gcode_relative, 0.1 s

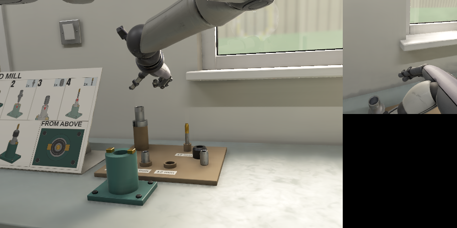R 649 -127 1002, 53 56 -64, 72 -69 0, 81, tips 13 -9 104, 20 86 105, 5 88 105, -9 34 56. Base. Camera -113 -314 1051, 97 16 -17, 16 -99 -4

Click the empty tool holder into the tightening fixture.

G91 G1 X5.0 Y4.7 Z-11.7 A0.0 B0.0 C-2.1 S59.8
M100 (thumb) 0.1 1.9 0.5
M100 (index) -0.1 -1.1 -0.2
M100 (middle) 0.0 -1.9 0.0
